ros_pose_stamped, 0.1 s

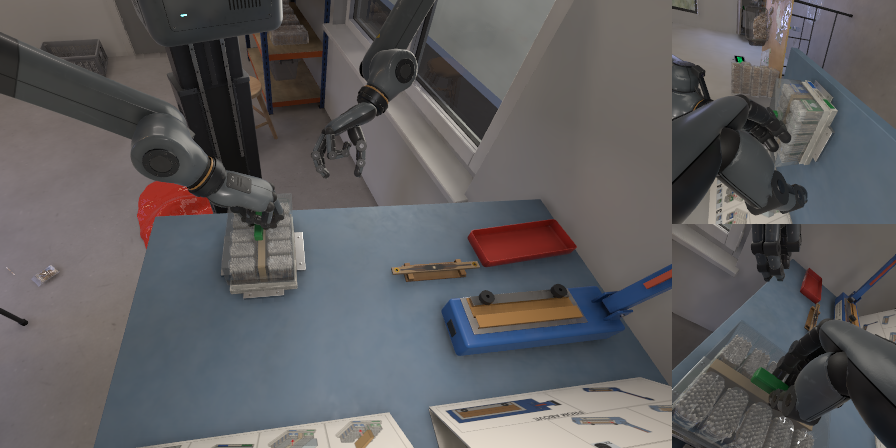R 476 -103 118, 0 4 -100, 42 91 3, 10, tips 17 34 123, 25 60 125, 6 60 124, -14 43 56. L 463 93 153, 58 -28 -76, 43 90 0, 52, tips 17 -13 123, 27 -81 125, 6 -81 124, -13 -40 67. Camera 869 -224 617, -49 39 -78, 53 84 8
right_pose: {position: {x: 0.4755, y: -0.1031, z: 0.1182}, orientation: {x: -0.216, y: -0.976, z: -0.018, w: 0.006}}
right_gripper: {position: 0.0100}
right_thumb: {thumb_x: 0.0173, thumb_y: 0.0335, thumb_z: 0.1231}
right_index: {index_x: 0.0247, index_y: 0.0600, index_z: 0.1246}
right_middle: {middle_x: 0.0056, middle_y: 0.0601, middle_z: 0.1240}
right_ring: {ring_x: -0.0136, ring_y: 0.0432, ring_z: 0.0562}
left_pose: {position: {x: 0.4627, y: 0.0926, z: 0.1528}, orientation: {x: 0.205, y: 0.916, z: -0.076, w: 0.335}}
left_gripper: {position: 0.0521}
left_thumb: {thumb_x: 0.0168, thumb_y: -0.0125, thumb_z: 0.1235}
left_index: {index_x: 0.0267, index_y: -0.0810, index_z: 0.1246}
left_middle: {middle_x: 0.0056, middle_y: -0.0813, middle_z: 0.1244}
left_ring: {ring_x: -0.0131, ring_y: -0.0404, ring_z: 0.0667}

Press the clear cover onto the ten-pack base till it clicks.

right_pose: {position: {x: 0.4748, y: -0.1036, z: 0.1140}, orientation: {x: -0.212, y: -0.977, z: -0.018, w: 0.006}}
right_gripper: {position: 0.0000}
right_thumb: {thumb_x: 0.0209, thumb_y: 0.0591, thumb_z: 0.1125}
right_index: {index_x: 0.0237, index_y: 0.0445, index_z: 0.1186}
right_middle: {middle_x: 0.0056, middle_y: 0.0483, middle_z: 0.1183}
right_ring: {ring_x: -0.0135, ring_y: 0.0433, ring_z: 0.0562}
left_pose: {position: {x: 0.4627, y: 0.0924, z: 0.1529}, orientation: {x: 0.205, y: 0.916, z: -0.076, w: 0.335}}
left_gripper: {position: 0.0519}
left_thumb: {thumb_x: 0.0168, thumb_y: -0.0123, thumb_z: 0.1235}
left_index: {index_x: 0.0267, index_y: -0.0808, index_z: 0.1246}
left_middle: {middle_x: 0.0056, middle_y: -0.0810, middle_z: 0.1243}
left_ring: {ring_x: -0.0131, ring_y: -0.0404, ring_z: 0.0668}
